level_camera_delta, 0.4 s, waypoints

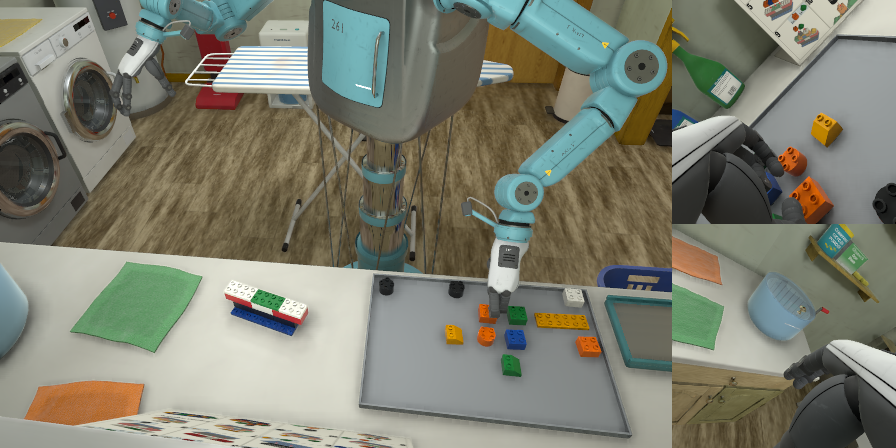R -457 511 993, 0 100 0, -73 0 -69, 96, tips 15 -12 123, 21 106 124, 4 106 125. L 268 744 563, 0 100 0, 21 0 98, 15, tips 17 -26 106, 17 -68 107, 7 -43 74. Base. Camera 794, -3 68 73, 100 5 0

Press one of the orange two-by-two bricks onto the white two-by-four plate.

R500500500 L501526500500499500499t500498500i500500500m500500499 B500500500
